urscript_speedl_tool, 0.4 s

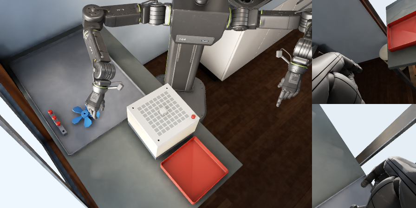R -201 977 549, 0 100 -2, -47 -2 -88, 21, tips 13 16 104, 13 63 105, 6 37 62, -8 34 55, -18 32 50. L 547 848 582, 0 100 0, 31 0 95, 61, tips 13 11 103, 13 -89 104, 5 -36 63, -8 -33 56, -18 -33 50. Base. Camera 1138, 4 85 52, 100 -5 0

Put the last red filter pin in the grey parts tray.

speedl(in_tool([0.208, -0.091, -0.069, 0.00, 0.01, -0.38]), a=5) # right
rq_move(189) # right
set_thumb([0.000, 0.000, 0.000]) # right
set_index([0.000, 0.000, 0.000]) # right
set_middle([0.000, 0.000, 0.000]) # right
set_ring([0.000, 0.000, 0.000]) # right
set_little([0.000, 0.000, 0.000]) # right
speedl(in_tool([-0.001, 0.000, 0.000, 0.00, 0.00, 0.00]), a=5) # left
rq_move(63) # left
set_thumb([0.000, 0.000, 0.000]) # left
set_index([0.000, 0.000, 0.000]) # left
set_middle([0.000, 0.000, 0.000]) # left
set_ring([0.000, 0.000, 0.000]) # left
set_little([0.000, 0.000, 0.000]) # left
set_base([0.000, 0.000, 0.000])
